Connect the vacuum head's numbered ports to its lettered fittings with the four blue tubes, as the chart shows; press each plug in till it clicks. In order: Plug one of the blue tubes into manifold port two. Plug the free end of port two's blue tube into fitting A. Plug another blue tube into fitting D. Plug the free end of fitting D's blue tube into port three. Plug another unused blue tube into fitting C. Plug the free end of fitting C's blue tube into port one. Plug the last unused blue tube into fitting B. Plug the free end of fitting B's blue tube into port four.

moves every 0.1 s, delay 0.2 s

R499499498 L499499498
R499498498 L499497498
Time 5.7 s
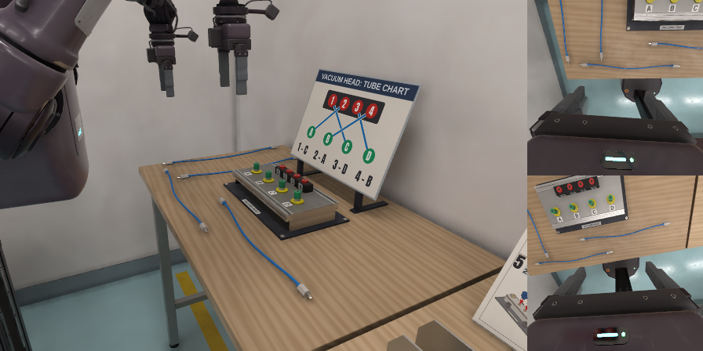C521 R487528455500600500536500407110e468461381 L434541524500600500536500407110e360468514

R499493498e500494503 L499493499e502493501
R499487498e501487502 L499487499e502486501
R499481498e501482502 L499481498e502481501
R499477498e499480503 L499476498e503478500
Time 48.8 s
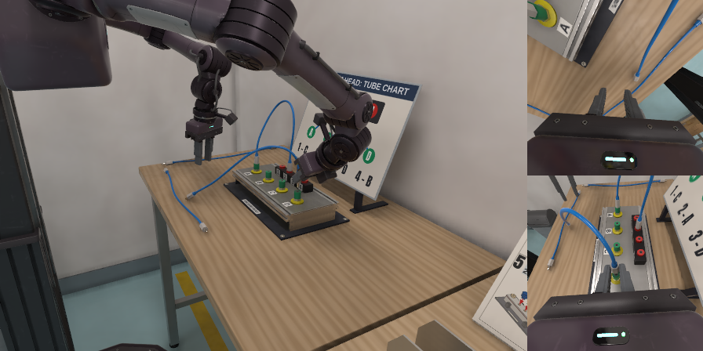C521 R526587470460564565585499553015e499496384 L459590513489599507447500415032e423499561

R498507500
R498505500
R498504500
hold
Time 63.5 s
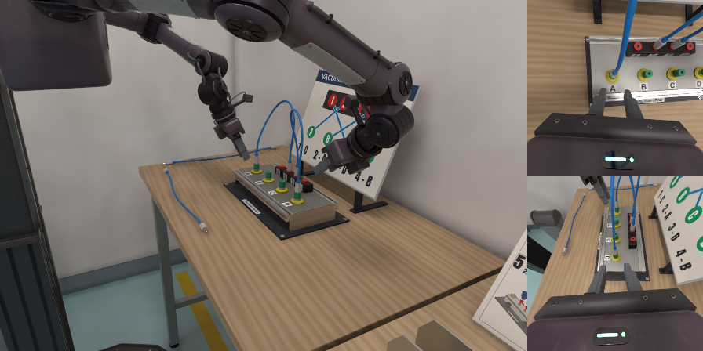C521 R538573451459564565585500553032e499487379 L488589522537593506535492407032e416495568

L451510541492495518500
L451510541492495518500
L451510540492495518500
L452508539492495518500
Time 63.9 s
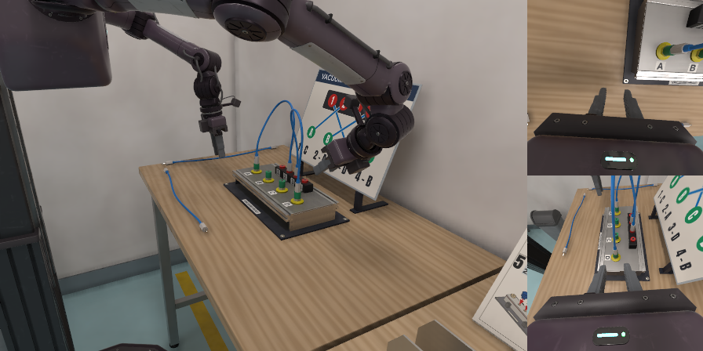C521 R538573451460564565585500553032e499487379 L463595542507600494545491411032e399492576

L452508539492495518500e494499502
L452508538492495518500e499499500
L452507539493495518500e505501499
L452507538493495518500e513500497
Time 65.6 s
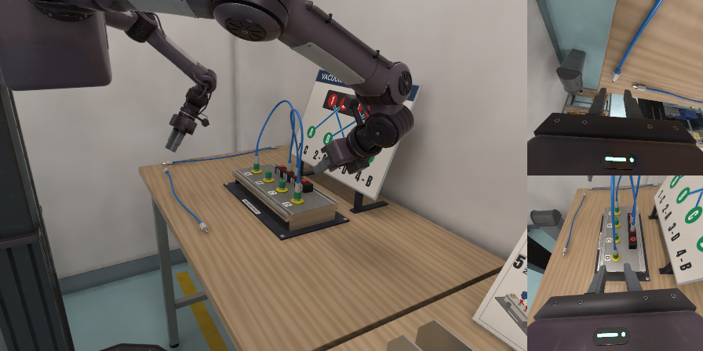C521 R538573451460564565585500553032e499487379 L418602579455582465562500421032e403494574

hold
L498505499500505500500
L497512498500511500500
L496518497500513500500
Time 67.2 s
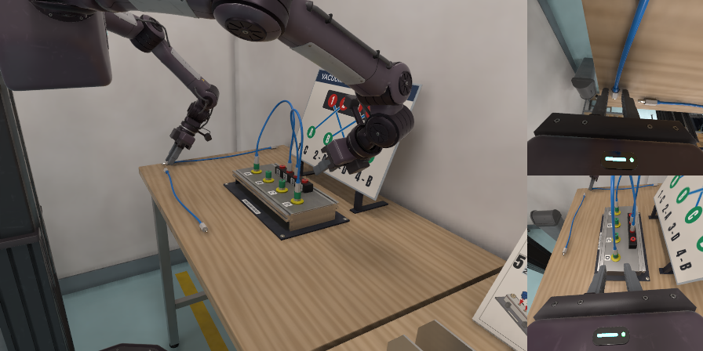C521 R538573451460564565585500553032e499487379 L416614578448582475545500411017e409501569

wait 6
L498490500501500498500
L498480499502500495500
L500474494503501489500
L502470490505502484500
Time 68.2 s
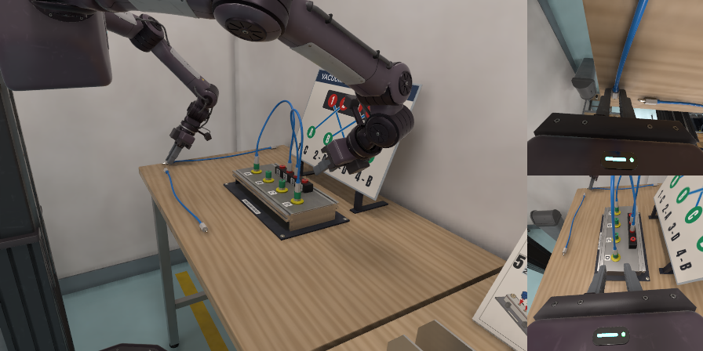C521 R538573451459564565585500553032e499487379 L416613578449583475545501411014e407499571

L505470485506504480500
L510475478506506475500
L513479472505508471500
L515480470505509469500
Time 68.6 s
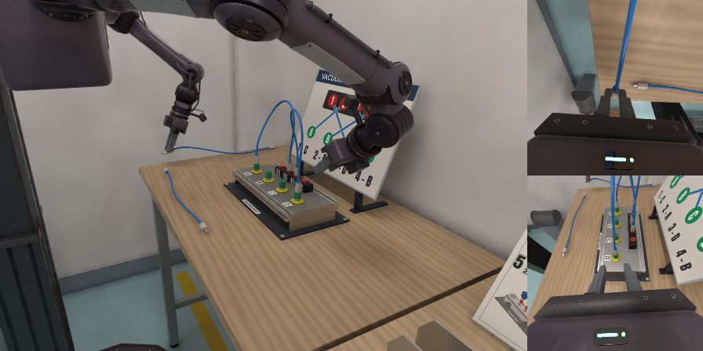C521 R538572451459564565585500553032e499487379 L417601574469594484541498409014e383486579

L515480470506509469500
L515479469506509469500
L516479468506509469500
L518479466506508470500
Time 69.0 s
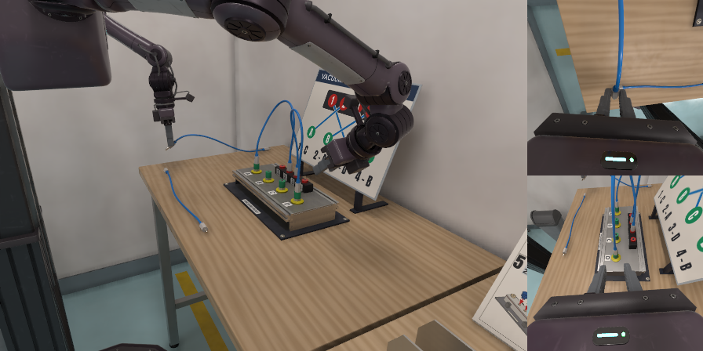C521 R538572451459564565585500553032e499487379 L425590560518598496524491403014e347481573

L521479464506507472500
L525481464506505474500
L527483465506503476500
L532485462506501479500
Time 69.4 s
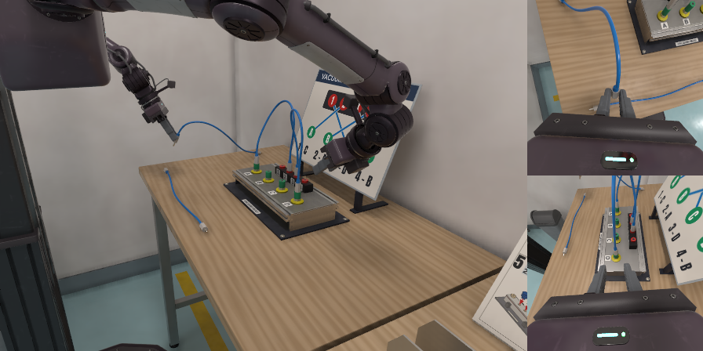C521 R537572451460564565585500553032e500487380 L433582548553585501512493401014e335480567

L538488459505499482500e565538525
L543494457504496487500e573558515
L547499456502492492500
L549501458501490496500
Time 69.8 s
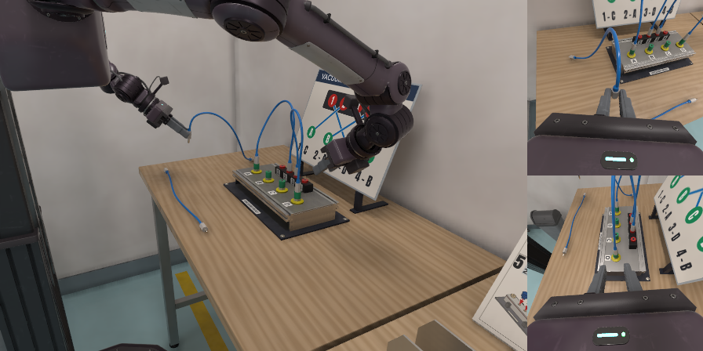C521 R538573451460564565585500553032e500487380 L448575532577564507509499400014e352487575

L549502460501490498500
L548503460500489499500e574550462
L548503460500489500500e571538454
L549503461500489500500e568525449
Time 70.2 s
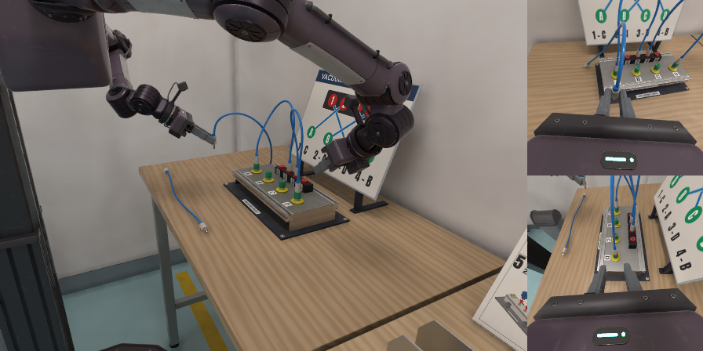C521 R538573451460564565585500553032e499487379 L470575516580558519523500403014e384515570

L547503461500489500500e564511449
L547501462500490500500e552503452
L546501464500490500500e534509451
L541505473500491500500
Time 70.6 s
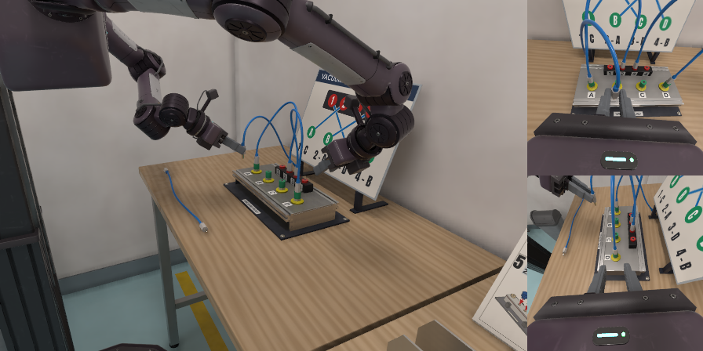C521 R538573451460564565585500553032e499487379 L492577499575558533540500408014e416526549

L535512483500494500500
L526516494500497500500
L515517503
L506511506
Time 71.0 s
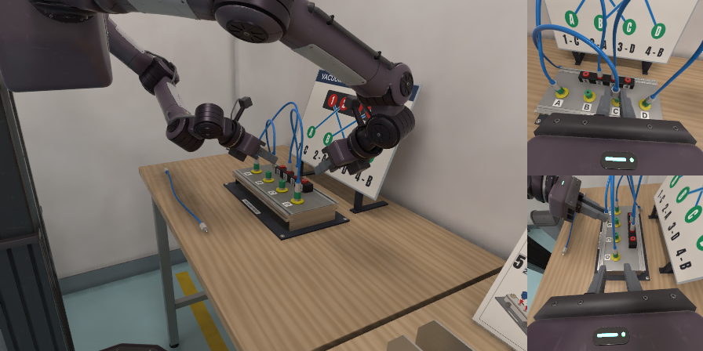C521 R538573451460564565585500553032e499487379 L512580487569557543553501415014e426532528

L500505504
hold
hold
hold
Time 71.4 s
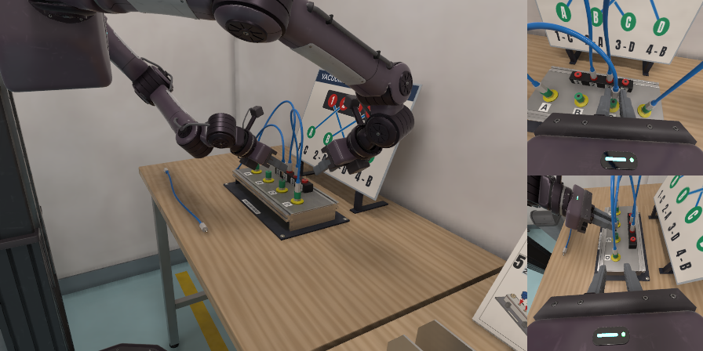C521 R538573451460564565585500553032e499487379 L517585488569558544553500415014e423536525

hold
hold
hold
hold
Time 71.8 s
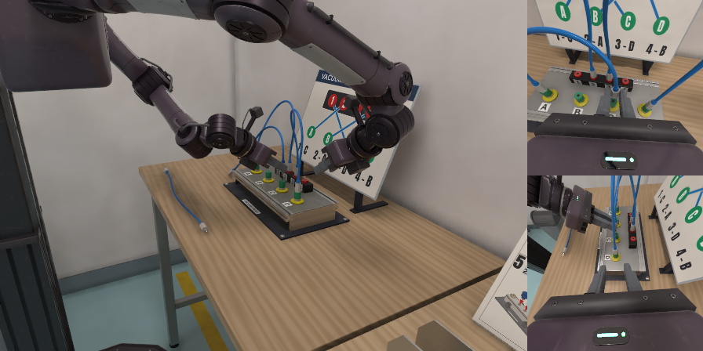C521 R538573451460564565585500553032e499487379 L517585488569558544553500415014e423536525

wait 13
L498503501
L498506501
L497507501
L498507501
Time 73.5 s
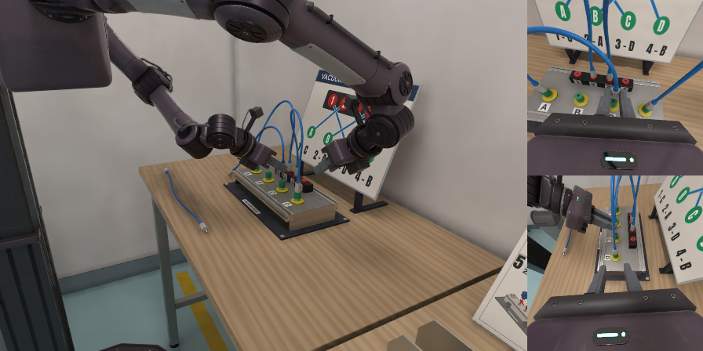C521 R538573451460564565585500553032e499487379 L517586488569558544553500415014e422536524

L498507500
L498506500
hold
L498502500
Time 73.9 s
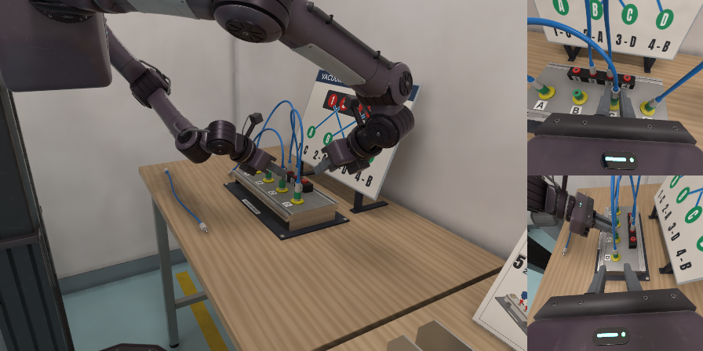C521 R538573451460564565585500553032e499487379 L517589488569557544553500415014e421538523

hold
hold
L498503500
L498506500
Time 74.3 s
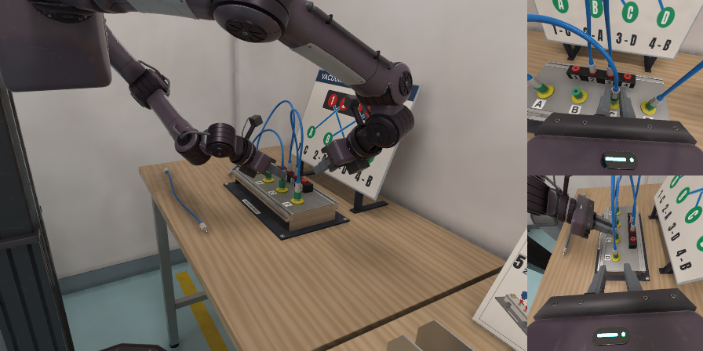C521 R538573451460564565585500553032e499487379 L517590488569557544553500415014e421538523

L498508500
L498510500
L498510500
L498508500
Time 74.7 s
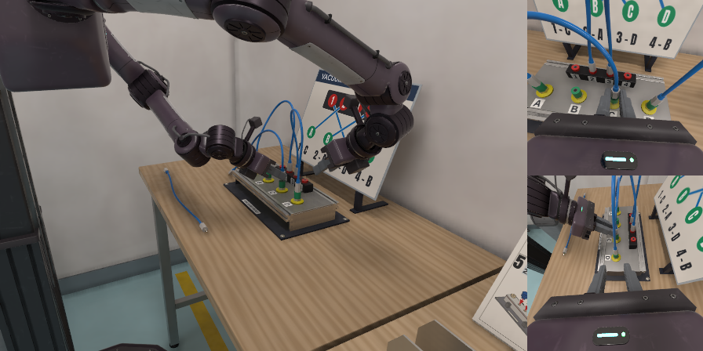C521 R537572451460564565585500553032e499487379 L517591488570556544553500415014e421538522

hold
hold
L498504500
L498500500
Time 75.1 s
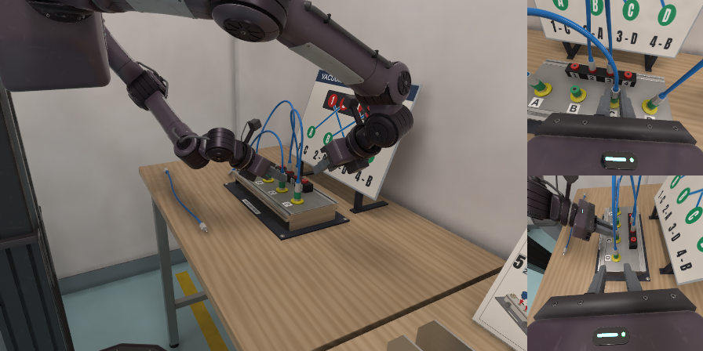C521 R537572451460564565585500553032e500487380 L517592488570556544553500415014e421539521

L498498500
L498497500
hold
hold
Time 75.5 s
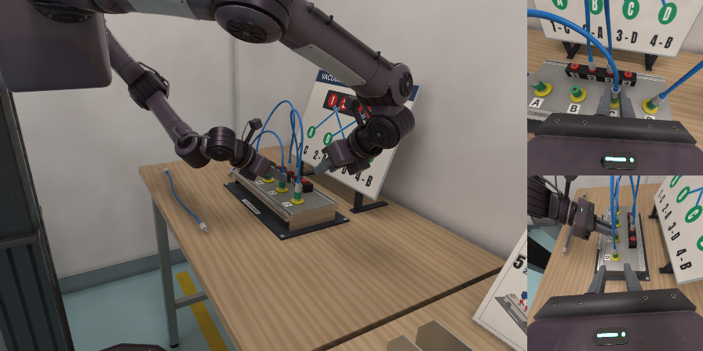C521 R538573451459564565585500553032e499487379 L517592488569557544553501415014e420539522

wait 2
L498497500500500499515
L498497500500500499512
hold
L498497500500500500500
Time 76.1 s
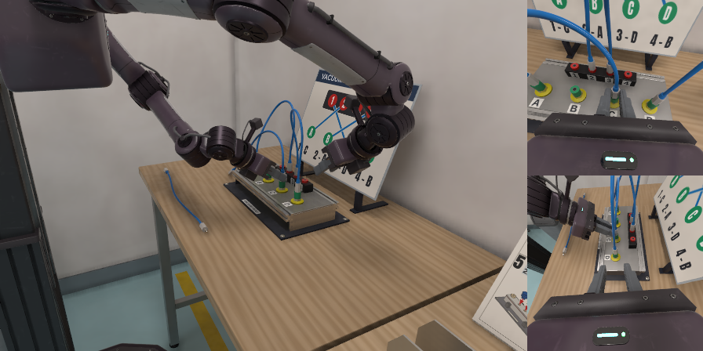C521 R538573451460564565585500553032e499487379 L517592488569557544553500415014e420539522

hold
hold
hold
hold
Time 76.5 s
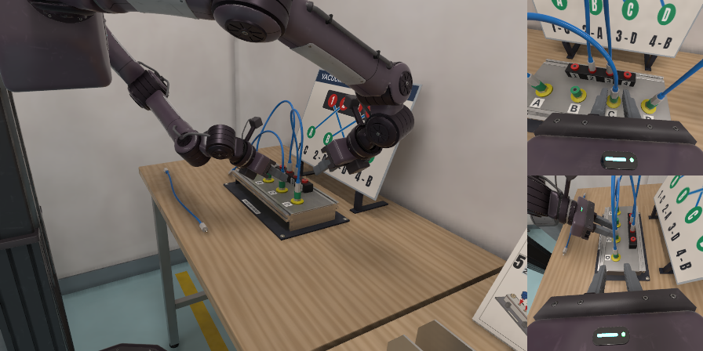C521 R538572451460564565585500553032e499487379 L517591488569558544553500415026e420539522

hold
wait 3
L498499502
hold
hold
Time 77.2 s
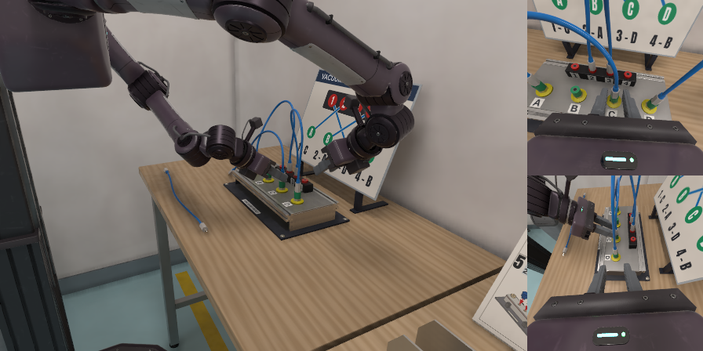C521 R538573451460564565585500553032e499487379 L517592488569558544553500415026e420539522

hold
L493494496500501500500
L486488493500504501500
L475481495500510502500e496492529
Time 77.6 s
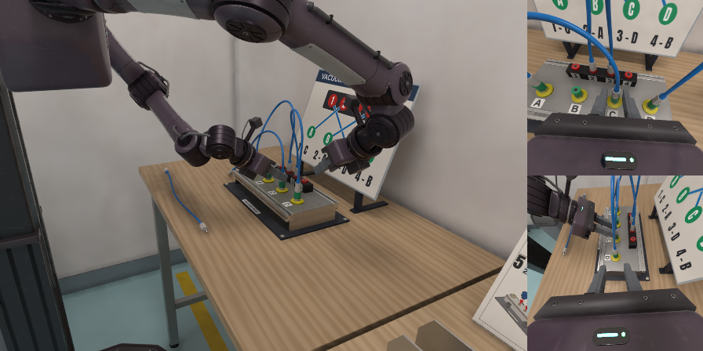C521 R538573451460564565585500553032e499487379 L516592488569558544553500415026e420539522

L467477502501515503500e485492543
L471483521501519505500e457501549
L479491537501521505505
L483494544502521504500
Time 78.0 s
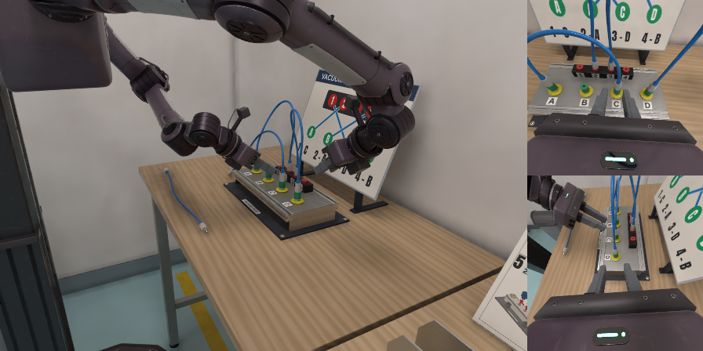C521 R538573451459564565585500553032e499487379 L507584486573560534540502409026e417535535

L485496543502521504500
L485497542501521504500
L484498544501522505500e461476529
L482498547501524506500e475467532
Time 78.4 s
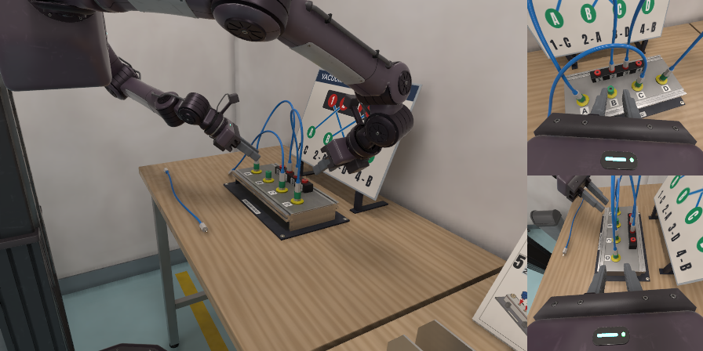C521 R538572451460564565585500553032e499487379 L498581506575565509506507400027e382534555

L480497551501525507500e483463530
L478498555502525508500e489463526
L478497556502526507500e495466520
L478497555501526507500e502473515
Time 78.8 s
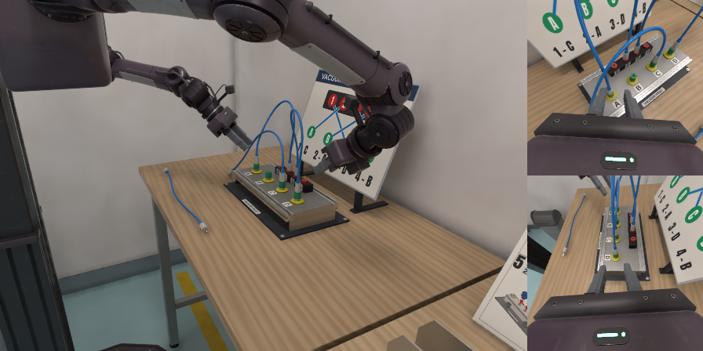C521 R538573451459564565585500553032e499487379 L492580524569571487473509404031e373522566

L478496555501526507500
L479496556501526507500
L479496555501525507500
L480496550501524506500
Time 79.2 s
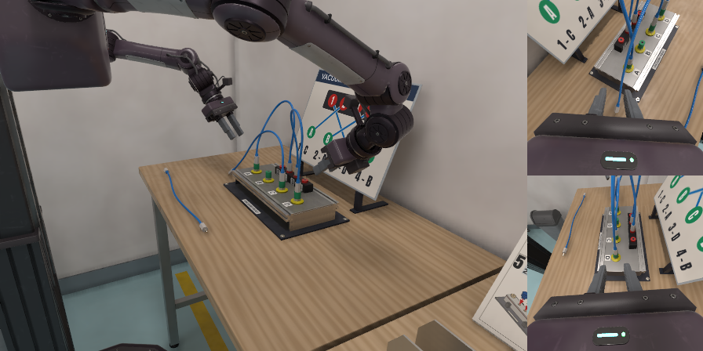C521 R538573451460564565585500553032e499487379 L482579548552578465437507422031e372510573

L484496538501519505500e539485502
L489496524501512503500e531485502
L494497512501506502500e520491500
hold
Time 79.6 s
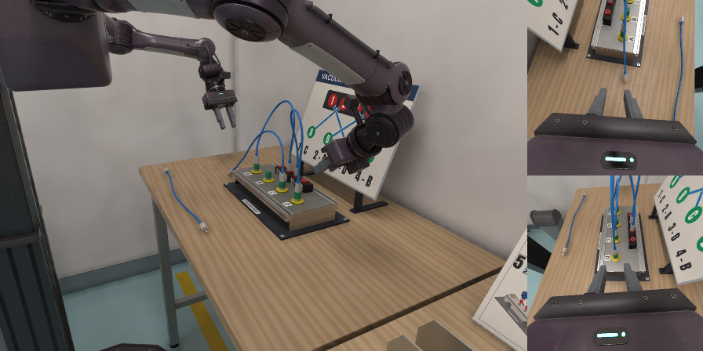C521 R538573451460564565585500553032e499487379 L473578570530582452414501448031e385503575

hold
hold
hold
hold
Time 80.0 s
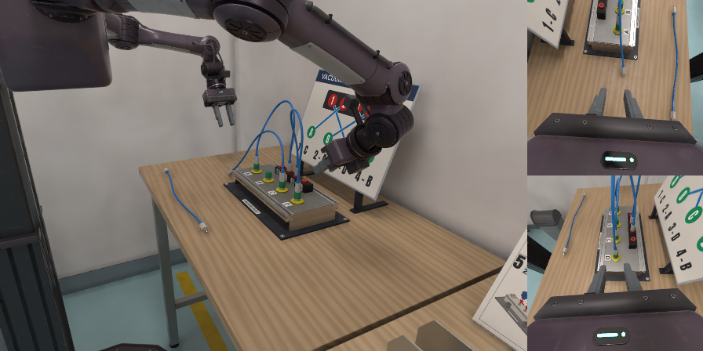C521 R538572451460564565585500553032e499487379 L472577573526583451412500453031e389501576

hold
L500500498
hold
hold
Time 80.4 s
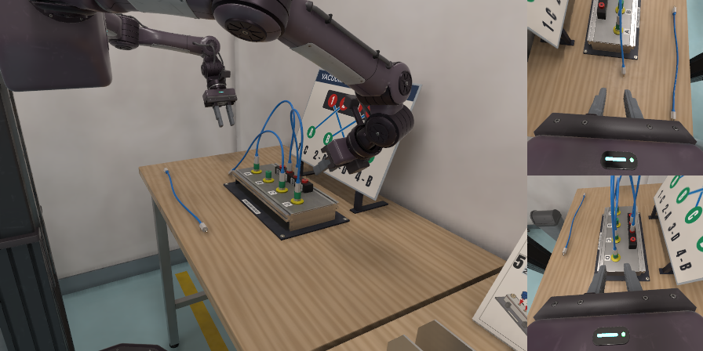C521 R538573451460564565585500553032e499487379 L472577573526583451412500453031e389501576

hold
L498503496502497500500
L498508491505493500500
L497514484510487500500
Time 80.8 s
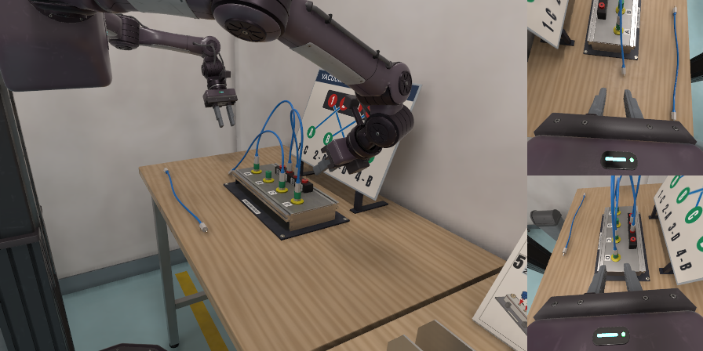C521 R538573451460564565585500553032e499487379 L472578573526583451412500452031e389501576

L497519478514482500500
L496523474517478500500
L496524473518476500500
L496524473518476500500
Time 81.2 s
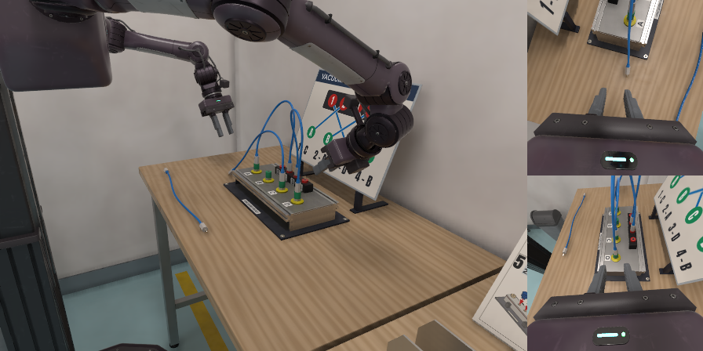C521 R537572451460564565585500553032e499487379 L471587564535591478428511432031e375504576

L495524473518476500500
L494523474517478500500
L494520477515480500500
L495514484512485500500
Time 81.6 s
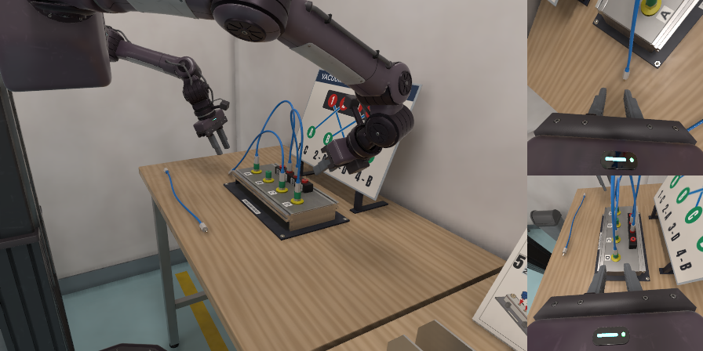C521 R538573451460564565585500553032e499487379 L470598552535592516456531416031e377513572

L496508490508491500500
L497503496504496500500
hold
hold
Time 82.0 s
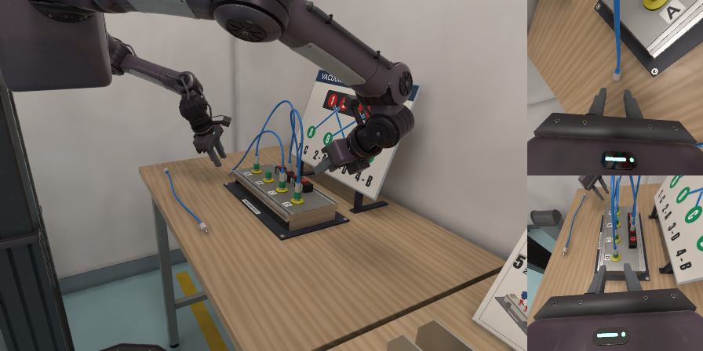C521 R538573451460564565585500553032e499487379 L469602546532589532469542414031e382520567

L499500500
L500500500
L504505500500499501500
L509511501501498502500
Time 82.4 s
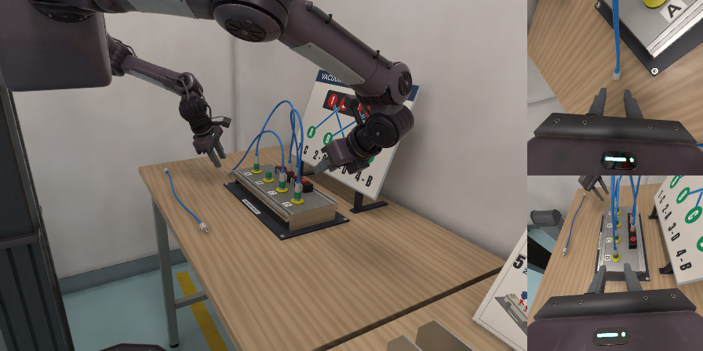C521 R538573451460564565585500553032e499487379 L469602547531589533469542415031e382520567

L513515502501499502500
L514516502501499502500
L512514502
L508510502
